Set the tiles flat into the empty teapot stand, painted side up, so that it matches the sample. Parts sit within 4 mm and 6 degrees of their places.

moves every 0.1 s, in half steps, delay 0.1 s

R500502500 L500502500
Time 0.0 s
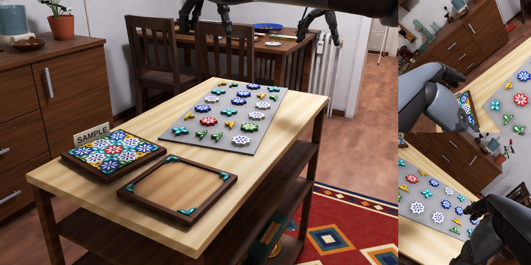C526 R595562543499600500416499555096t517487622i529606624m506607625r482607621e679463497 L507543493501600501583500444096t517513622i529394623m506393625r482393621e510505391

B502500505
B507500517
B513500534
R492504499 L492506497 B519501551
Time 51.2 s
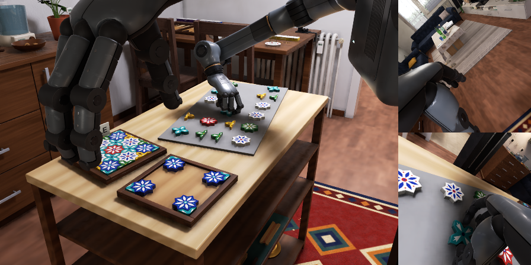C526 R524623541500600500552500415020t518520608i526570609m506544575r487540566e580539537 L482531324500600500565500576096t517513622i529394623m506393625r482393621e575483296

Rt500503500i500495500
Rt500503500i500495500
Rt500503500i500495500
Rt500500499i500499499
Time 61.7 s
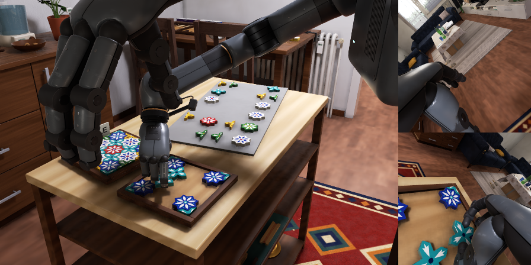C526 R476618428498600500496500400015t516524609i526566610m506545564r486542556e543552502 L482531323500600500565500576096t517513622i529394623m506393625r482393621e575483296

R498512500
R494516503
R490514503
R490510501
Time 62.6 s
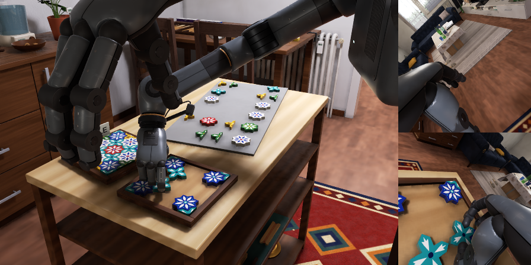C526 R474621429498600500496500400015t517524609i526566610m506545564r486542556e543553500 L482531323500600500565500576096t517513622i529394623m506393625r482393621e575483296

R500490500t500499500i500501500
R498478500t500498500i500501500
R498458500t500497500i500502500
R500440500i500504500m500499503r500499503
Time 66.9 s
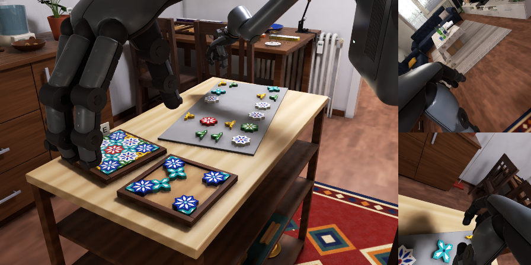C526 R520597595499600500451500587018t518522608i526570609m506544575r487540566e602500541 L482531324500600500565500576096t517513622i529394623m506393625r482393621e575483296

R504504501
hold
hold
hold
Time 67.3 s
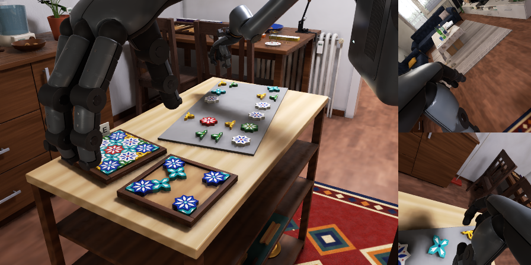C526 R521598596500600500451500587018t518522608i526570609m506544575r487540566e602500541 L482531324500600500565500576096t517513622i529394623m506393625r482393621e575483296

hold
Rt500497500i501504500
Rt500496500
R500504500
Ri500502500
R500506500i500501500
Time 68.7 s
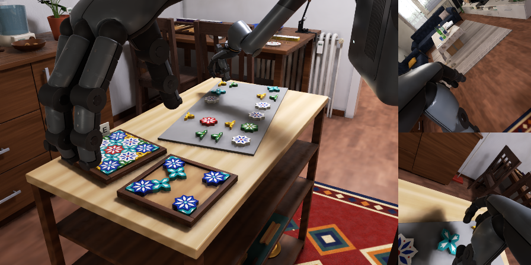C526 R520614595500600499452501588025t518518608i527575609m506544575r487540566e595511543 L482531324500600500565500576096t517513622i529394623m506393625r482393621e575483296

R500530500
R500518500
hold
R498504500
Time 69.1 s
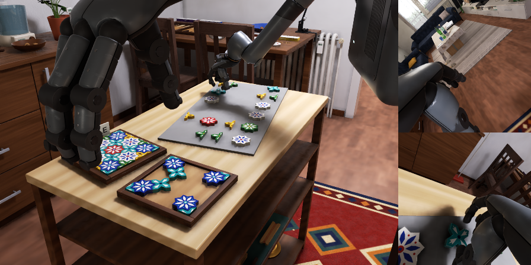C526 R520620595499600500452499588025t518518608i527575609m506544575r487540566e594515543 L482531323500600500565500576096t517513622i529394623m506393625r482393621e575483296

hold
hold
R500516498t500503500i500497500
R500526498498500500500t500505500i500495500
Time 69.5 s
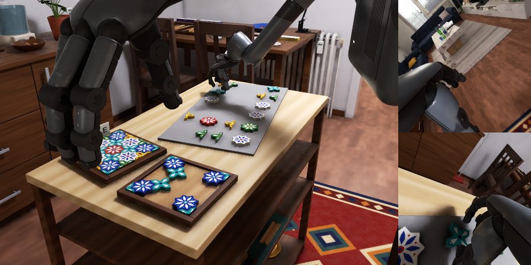C526 R520620596499600501452499588025t518518608i527575609m506544575r487540566e594515543 L482531324500600500565500576096t517513622i529394623m506393625r482393621e575483296

R500522498
Ri500495500
R502504500t500502500i500495500
Rt500502500i500495500
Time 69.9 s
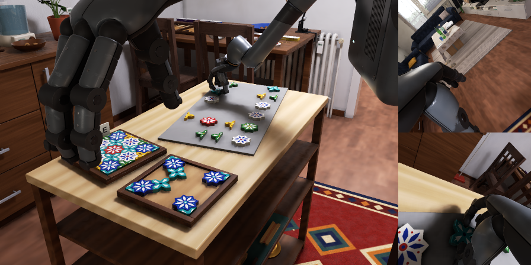C526 R520623595499600499452500588017t518523608i526569609m506544575r487540566e593517543 L482531324500600500565500576096t517513622i529394623m506393625r482393621e575483296

Rt500502500i500495500
R500500500t500499499i500499499
R500492498t500502499i500497498m500500499r500500499
R499480494t501505498i500496497m500500497r500500497
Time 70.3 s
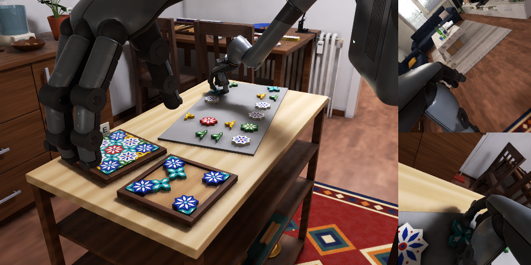C526 R520623595499600500452500588016t517522608i526566609m506544575r487540566e593516543 L482531324500600500565500576096t517513622i529394623m506393625r482393621e575483296

R497470480500496500500i500495498
R495468464500494500500t501506498i500493498m500500497r500500497
R490470441500490500500m500500497r500500497
R485474417500484500500m500500497r500500497
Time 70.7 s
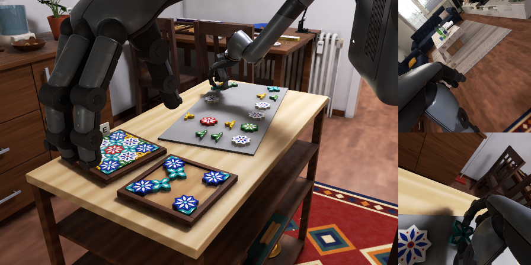C526 R519617590499600500449500586015t517524608i526567609m506544571r487540563e597510543 L482531324500600500565500576096t517513622i529394623m506393625r482393621e575483296

R484484397500480500500m500500497r500500497
R482496383500480500500
R481500375498478500500m500500497r500501497e502484498
R481504377498478500500
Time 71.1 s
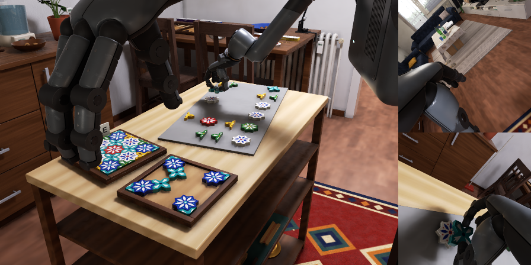C526 R515613567499600500437499578014t517524608i526567610m506544568r487540559e599507543 L482531324500600500565500576096t517513622i529394623m506393625r482393621e575483296

R479504378500478500500m500500497
R481506375500476498500m500501498r500501499
R479504376498476498500
R479502376498476500500
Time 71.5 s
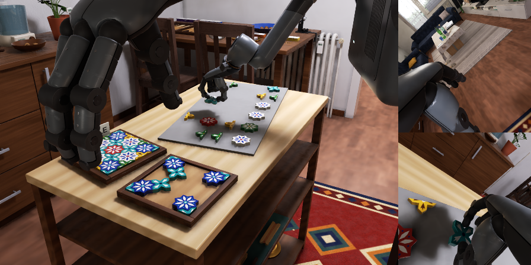C526 R512613544499600500426499568015t517524608i526567610m506544564r487542557e598508543 L482531324500600500565500576096t517513622i529394623m506393625r482393621e575483296

R479502376500478500500
R479504376500478500500e464526499
R479504378498478500500e455530498
R479502376498476500500e451536493
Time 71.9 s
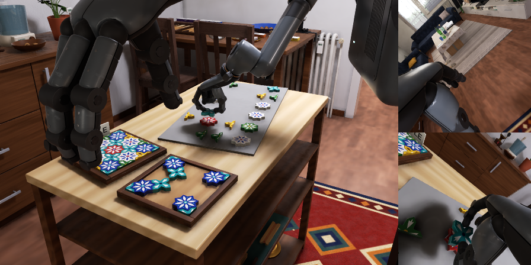C526 R507613514499600500415499552015t517524608i526567610m506545564r487542557e589516543 L482531324500600500565500576096t517513622i529394623m506393625r482393621e575483296

R481502377500476500500e452542490
R481502377500478500500e444542485
R481504375500478500500e437546478
R479502376500476500500e434546473
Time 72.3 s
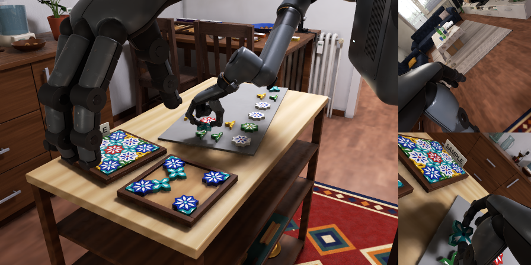C526 R503613490499600500408499539015t517524608i526567610m506545564r487542557e580523541 L482531324500600500565500576096t517513622i529394623m506393625r482393621e575483296

R479502376498478500500e431544465
R479502376498478500500e427544455
R481504377500478500500e429540451
R482504379500476502500e430538443
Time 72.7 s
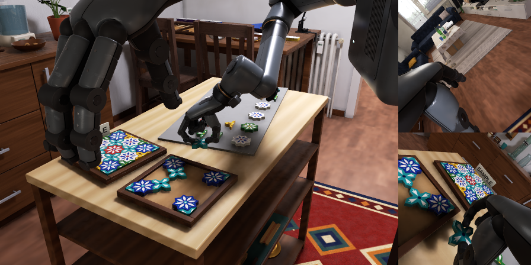C526 R498613460499600499402499521015t517524608i526567610m506545564r487542557e561536530 L482531323500600500565500576096t517513622i529394623m506393625r482393621e575483296

R483504391500480502500e438530444
R485504407500484500500e449522448
R488510429498486500500e462516457
R492518453498490500500
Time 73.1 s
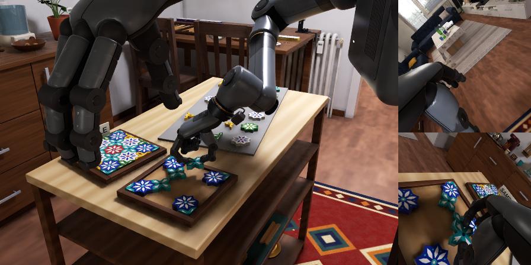C526 R495614438499600500400499507015t517524608i526567610m506545564r487542557e550542518 L482531323500600500565500576096t517513622i529394623m506393625r482393621e575483296

R496518472
R498512486
R499508494500498500500
hold
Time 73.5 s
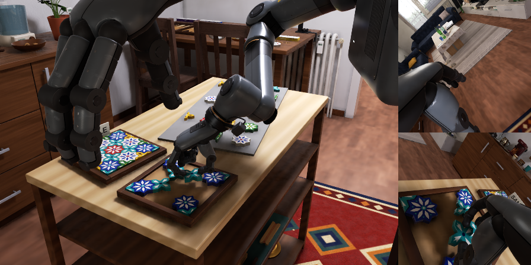C526 R494616433499600499400499504015t517524608i526567610m506545564r487542557e548545515 L482531323500600500565500576096t517513622i529394623m506393625r482393621e575483296

hold
hold
R503504496501500504500
R507506491501498504500
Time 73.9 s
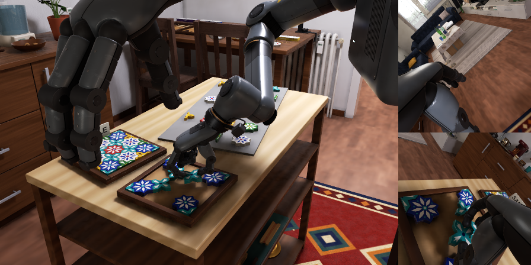C526 R494617432498600499400498503015t517524608i526567610m506545564r487542557e548545515 L482531324500600500565500576096t517513622i529394623m506393625r482393621e575483296

R505508493500498502500
R502510498
R500512500t502505498i499492496m500500499r500501499
R502512502
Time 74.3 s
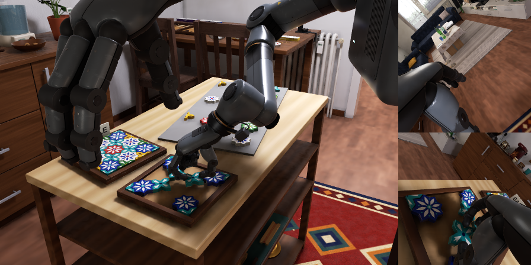C526 R495618431497600500400497502015t517524608i526567610m506545564r486542557e548546514 L482531323500600500565500576096t517513622i529394623m506393625r482393621e575483296

R505510507
R510508513
R510506517
R512508516
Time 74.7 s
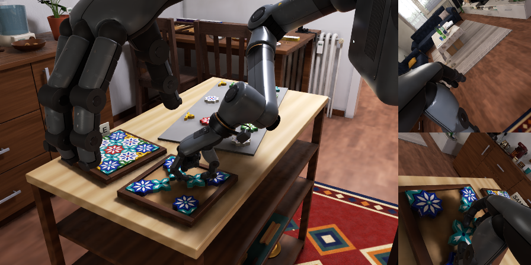C526 R496620433497600500400497503015t517524608i526567610m506545563r486543556e549547515 L482531323500600500565500576096t517513622i529394623m506393625r482393621e575483296

R507506509
R503504504
hold
hold
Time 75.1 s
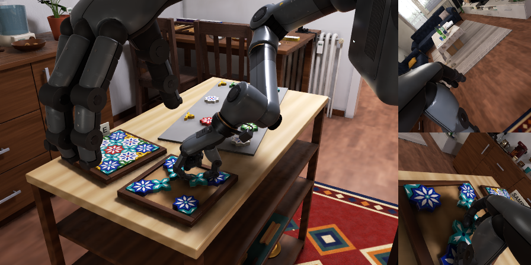C526 R497620435497600499400497503015t517524608i526567610m506545563r486543556e551547517 L482531323500600500565500576096t517513622i529394623m506393625r482393621e575483296

Rt501503499i500496498
R500498502t501500500i500499500
R500488502t500499500i500501500
R501478506500502500500t500498500i500502500
R502472518500506500500t499497500i500503500e500474516
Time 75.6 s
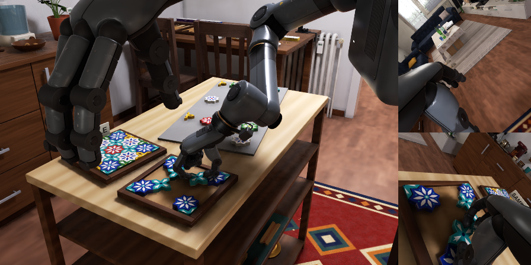C526 R497618435497600500400497503016t518524608i526567610m506545563r486543556e551545518 L482531323500600500565500576096t517513622i529394623m506393625r482393621e575483296

R505472534500510500500t500494500i501507500m500499504r500498504
R506480556500516500500m500500506r500497506
R508492578500522500500m500501507r500498507
R511500595500526500500i500502499m500500506r500499506e547472546
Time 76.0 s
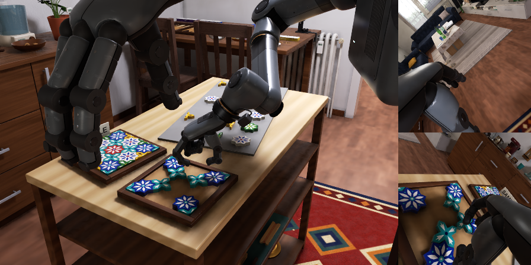C526 R498613442497600500401497510024t517518608i526573610m506544567r487541560e554542523 L482531323500600500565500576096t517513622i529394623m506393625r482393621e575483296

R513504609500530500500m500500505r500500504e555466549
R515504613500532498500m500499504r500500503e559462547
R518502615500532498500e560458542
R520502614502532500500e559458536
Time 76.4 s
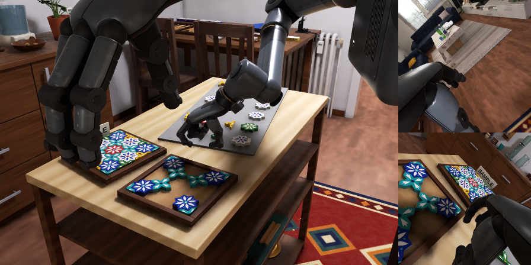C526 R501613468497600500406498534026t517517608i527575609m506544574r487540566e569533535 L482531324500600500565500576096t517513622i529394623m506393625r482393621e575483296

R523502612502534500500e559458532
R527502613500534500500e560454528
R529502613500532500500e560454522
R533502611500532498500e559452518
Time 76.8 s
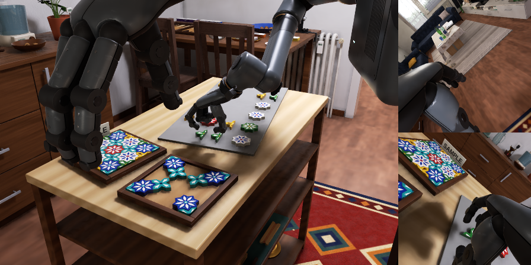C526 R506613492497600500417498556026t517517608i527575609m506544575r487540567e582524541 L482531323500600500565500576096t517513622i529394623m506393625r482393621e575483296

R537502610500532498500e554452513
R541502609502532500500e550446509
R547502611502534500500e549448505
R551502608500534500500
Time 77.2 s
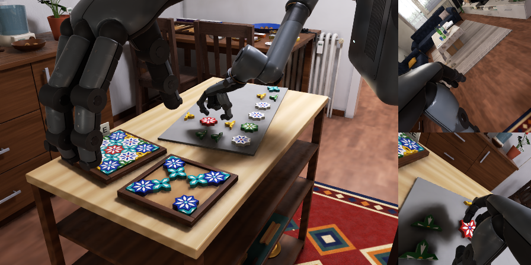C526 R515613516498600501433498574026t517517608i527575609m506544575r487540567e593514543 L482531324500600500565500576096t517513622i529394623m506393625r482393621e575483296

R557502609500532500500
R559502607500532500500
R563502605500532498500
R567502604500532498500
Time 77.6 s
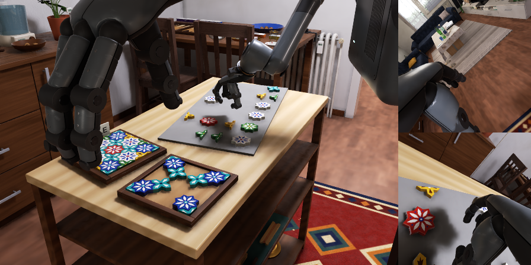C526 R525613536498600501450499587026t517517608i527575609m506544575r487540567e600507543 L482531324500600500565500576096t517513622i529394623m506393625r482393621e575483296

R573500605500534500500
R577500605500534500500
R579502604500532500500
R582502602500532500500
